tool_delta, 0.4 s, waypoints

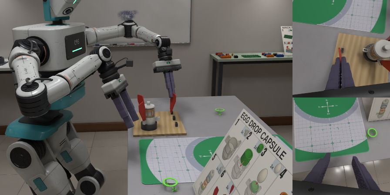R -57 423 1103, 41 91 -9, -23 0 -97, 60. L 117 439 1483, 16 91 -38, -93 1 -36, 3. Base. Camera 589, 0 29 96, 100 1 0

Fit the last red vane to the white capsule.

R500500500 L524536494526501441497 B500500500
